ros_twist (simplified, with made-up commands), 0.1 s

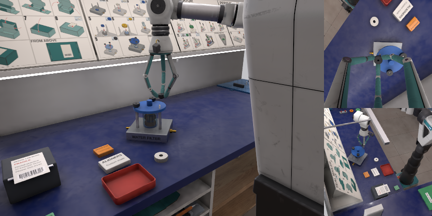R 560 -188 180, 0 0 -100, 97 24 0, 21, tips 0 -17 198, 15 9 199, -14 8 199. Base. Camera -56 272 408, 75 -56 -35, -60 -80 -2

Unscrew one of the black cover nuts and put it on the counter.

twist: {linear: {x: -0.106, y: -0.175, z: -0.019}, angular: {x: -0.03, y: -0.03, z: -1.91}}
gripper: {position: 0.007}
thumb: {thumb_x: 0.000, thumb_y: 0.000, thumb_z: 0.000}
index: {index_x: -0.009, index_y: 0.000, index_z: -0.010}
middle: {middle_x: 0.000, middle_y: 0.000, middle_z: 0.000}
cmd_vel: {linear: {x: 0.000, y: 0.000}, angular: {z: 0.00}}
